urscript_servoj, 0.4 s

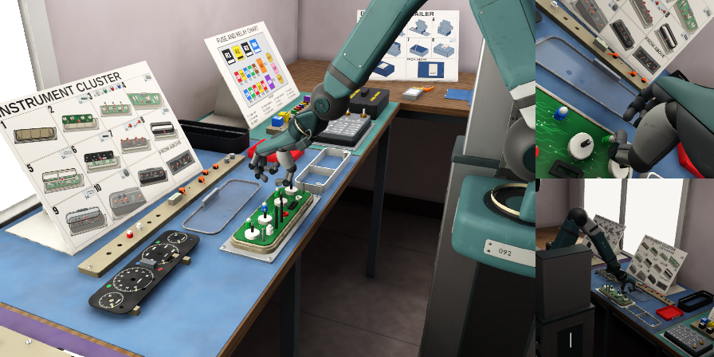R joints 97 20 129 -8 0, 15 -486 45, 0 -4 -100, -12 -99 4, 8, tips 17 31 106, 18 63 108, 6 43 73. Torso joints 506. Base. Camera 882 -98 514, -82 -38 -43, -41 91 -1
servoj([1.6944, 0.3531, 2.2469, -0.1408, 0.0017])
rq_move(235)
set_thumb([0.017, 0.031, 0.106])
set_index([0.018, 0.063, 0.108])
set_middle([0.006, 0.043, 0.073])
set_torso([0.506])
set_base([0.000, 0.000, 0.0000])

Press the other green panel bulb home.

servoj([1.6938, 0.4384, 2.1637, -0.1044, 0.0000])
rq_move(236)
set_thumb([0.017, 0.031, 0.107])
set_index([0.018, 0.063, 0.107])
set_base([0.000, 0.000, 0.0005])
